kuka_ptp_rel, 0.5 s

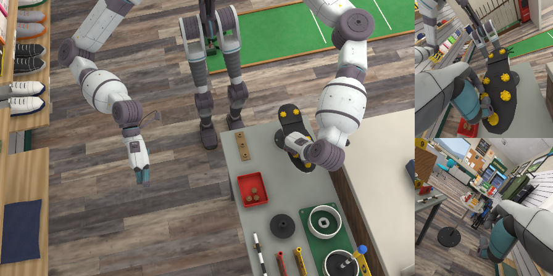R joints 16 53 -9 118 19 -56 39, 664 -415 991, 36 -7 -93, 93 -7 37, 13, tips 24 35 134, 26 82 136, 9 54 93. L joints 87 26 -90 62 115 -98 -122, 700 133 934, -3 -3 -100, 92 39 -4, 7, tips 31 -38 134, 26 -74 137, 9 -56 79. Torso joints 548. Base. Camera 1260 -233 2255, -48 5 -88, 25 97 -8

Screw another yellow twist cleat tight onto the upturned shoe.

R: PTP_REL {A1 0.06, A2 -0.02, A3 -0.04, A4 -0.11, A5 0.04, A6 0.05, A7 -0.04}
R: GRIP(13.3)
L: PTP_REL {A1 -0.08, A2 -0.10, A3 0.01, A4 -0.12, A5 -0.05, A6 0.02, A7 -0.02}
L: GRIP(8.8)
L: SET_thumb({thumb_x 3.3, thumb_y 29.5, thumb_z 16.4})
L: SET_index({index_x -6.0, index_y -28.0, index_z 19.1})
